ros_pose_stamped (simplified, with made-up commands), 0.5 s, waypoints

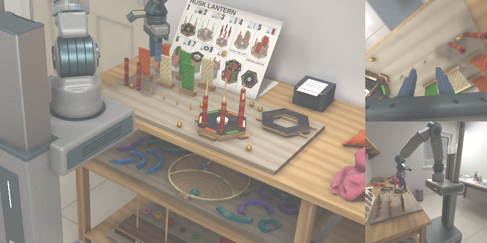R 481 43 190, 0 0 -100, 50 87 0, 36. Base. Camera -1044 -1118 1027, 72 49 -50, 58 -81 5
pose: {position: {x: 0.4808, y: 0.0431, z: 0.1895}, orientation: {x: 0.259, y: 0.966, z: -0.002, w: 0.001}}
gripper: {position: 0.0360}
base: {forward: 0.0000, left: 0.0000, turn_left: 0.000}

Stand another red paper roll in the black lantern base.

pose: {position: {x: 0.5045, y: 0.1312, z: 0.1510}, orientation: {x: 0.259, y: 0.966, z: 0.000, w: 0.001}}
base: {forward: 0.0002, left: 0.0000, turn_left: 0.000}
